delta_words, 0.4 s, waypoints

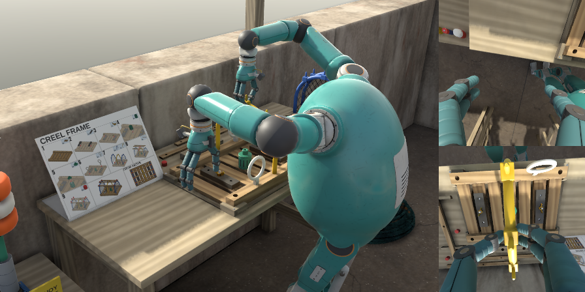R 98 663 1720, -1 100 -1, -70 -2 -72, 17, tips 0 -19 145, 12 15 146, -12 15 147. L -53 690 1211, -1 100 -1, 61 1 79, 110, tips 0 65 145, 12 -63 146, -12 -63 147. Base. Camera 955, 0 44 90, 100 0 0

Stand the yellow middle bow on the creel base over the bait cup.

R down 23 close 15t500515494i500489496m500487495 L right 0 close 1t500500500i500499500m500500500 B500500500
